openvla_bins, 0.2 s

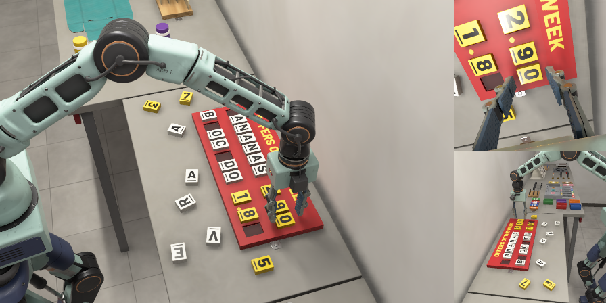R 137 137 1159, 0 68 73, 96 -21 19, 56. Base. Camera 1007, 0 -68 -73

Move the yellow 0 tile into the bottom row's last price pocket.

128 131 131 128 128 128 104 128 128 128
